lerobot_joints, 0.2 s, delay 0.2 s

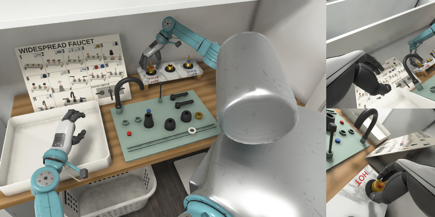R joints 95 38 -58 33 97 -83 -64, 659 -375 92, 0 0 -100, 55 84 1, 41, tips 15 19 125, 22 74 125, 4 75 126. L joints 49 42 -34 98 126 -29 -57, 588 109 148, 35 -78 -52, -37 39 -84, 40, tips 15 -19 124, 21 -75 125, 4 -74 125. Torso joints 229. Base. Camera 81 375 709, 40 -60 -69, -82 -57 2
{"right_j1.pos": 94.6, "right_j2.pos": 37.5, "right_j3.pos": -58.4, "right_j4.pos": 32.8, "right_j5.pos": 97.3, "right_j6.pos": -83.4, "right_j7.pos": -64.3, "right_grip.pos": 43, "right_thumb_x.pos": 15.3, "right_thumb_y.pos": 18.7, "right_thumb_z.pos": 124.6, "right_index_x.pos": 21.5, "right_index_y.pos": 74.3, "right_index_z.pos": 125.4, "right_middle_x.pos": 3.8, "right_middle_y.pos": 74.9, "right_middle_z.pos": 125.8, "left_j1.pos": 48.5, "left_j2.pos": 42.5, "left_j3.pos": -34.0, "left_j4.pos": 98.4, "left_j5.pos": 125.8, "left_j6.pos": -29.1, "left_j7.pos": -56.8, "left_grip.pos": 42, "left_thumb_x.pos": 15.0, "left_thumb_y.pos": -19.2, "left_thumb_z.pos": 124.5, "left_index_x.pos": 21.1, "left_index_y.pos": -74.6, "left_index_z.pos": 125.2, "left_middle_x.pos": 4.3, "left_middle_y.pos": -74.3, "left_middle_z.pos": 125.1, "t1.pos": 228.9, "forward.pos": 0.0, "left.pos": 0.0, "turn_left.pos": 0.0}

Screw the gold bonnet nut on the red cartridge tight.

{"right_j1.pos": 94.6, "right_j2.pos": 37.6, "right_j3.pos": -58.4, "right_j4.pos": 33.0, "right_j5.pos": 97.2, "right_j6.pos": -83.4, "right_j7.pos": -64.1, "right_grip.pos": 16, "right_thumb_x.pos": 14.9, "right_thumb_y.pos": 28.3, "right_thumb_z.pos": 123.7, "right_index_x.pos": 21.0, "right_index_y.pos": 66.3, "right_index_z.pos": 125.0, "right_middle_x.pos": 3.8, "right_middle_y.pos": 67.3, "right_middle_z.pos": 124.6, "left_j1.pos": 48.5, "left_j2.pos": 42.5, "left_j3.pos": -34.0, "left_j4.pos": 98.5, "left_j5.pos": 125.8, "left_j6.pos": -29.1, "left_j7.pos": -56.8, "left_grip.pos": 42, "left_thumb_x.pos": 14.5, "left_thumb_y.pos": -18.7, "left_thumb_z.pos": 124.2, "left_index_x.pos": 21.1, "left_index_y.pos": -74.7, "left_index_z.pos": 125.2, "left_middle_x.pos": 4.3, "left_middle_y.pos": -74.7, "left_middle_z.pos": 125.1, "t1.pos": 228.9, "forward.pos": -0.1, "left.pos": 0.1, "turn_left.pos": 0.0}
